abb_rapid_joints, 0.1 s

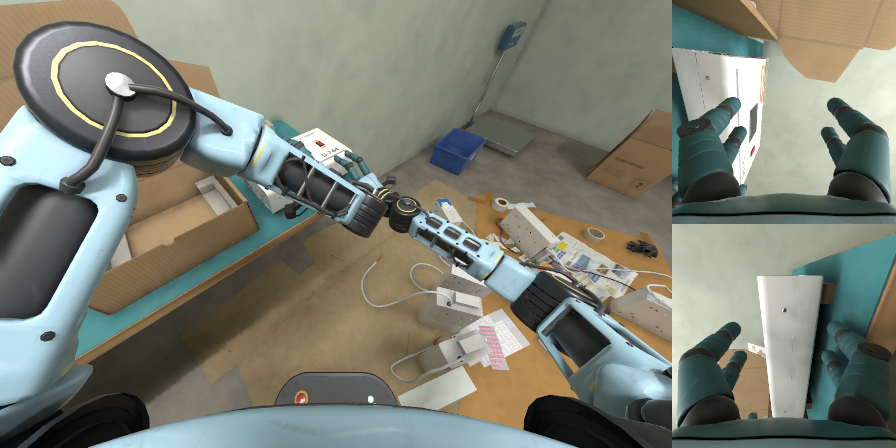R joints 44 32 -61 86 -39 -5 -89, 649 -20 67, 77 64 -5, -4 -3 -100, 89, tips 19 -53 131, 19 53 131, -19 53 132, -19 -52 132. L joints 120 -8 -133 97 63 -108 -32, 539 108 172, 71 69 -11, -1 17 99, 90, tips 19 53 131, 19 -53 131, -19 -52 131, -19 53 131. Torso joints 549. Base. Head 0 51. Camera 128 -1 484, 62 0 -78, 0 -100 0
T_ROB_R: MoveAbsJ [43.7,32.0,-61.4,86.1,-38.6,-5.1,-89.0], vmax, fine, tool0;
T_ROB_R: g_MoveTo 89.4;
T_ROB_R: Set_thumb [18.6,-52.8,131.1];
T_ROB_R: Set_index [18.6,52.8,131.3];
T_ROB_R: Set_middle [-18.6,52.5,131.5];
T_ROB_R: Set_ring [-18.6,-52.5,131.6];
T_ROB_L: MoveAbsJ [119.9,-8.0,-132.6,97.0,63.1,-108.2,-32.2], vmax, fine, tool0;
T_ROB_L: g_MoveTo 89.6;
T_ROB_L: Set_thumb [18.9,52.8,131.3];
T_ROB_L: Set_index [18.6,-53.0,131.5];
T_ROB_L: Set_middle [-18.6,-52.4,131.3];
T_ROB_L: Set_ring [-18.6,52.9,131.4];
Set_torso [548.7];
Set_base [0.0,0.0,0.0];
Set_head [0.2,51.3];

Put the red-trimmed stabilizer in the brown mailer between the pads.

T_ROB_R: MoveAbsJ [43.6,31.9,-61.4,86.0,-38.7,-4.9,-89.0], vmax, fine, tool0;
T_ROB_R: g_MoveTo 89.8;
T_ROB_R: Set_thumb [18.6,-53.0,131.1];
T_ROB_R: Set_index [18.6,52.9,131.4];
T_ROB_R: Set_middle [-18.6,52.9,131.5];
T_ROB_R: Set_ring [-18.6,-52.8,131.5];
T_ROB_L: MoveAbsJ [112.6,-13.8,-137.7,91.2,57.7,-106.6,-36.4], vmax, fine, tool0;
T_ROB_L: g_MoveTo 90.0;
T_ROB_L: Set_thumb [18.8,53.0,131.3];
T_ROB_L: Set_index [18.6,-53.3,131.4];
T_ROB_L: Set_middle [-18.6,-52.7,131.1];
T_ROB_L: Set_ring [-18.6,53.4,131.2];
Set_base [0.0,-0.2,0.0];
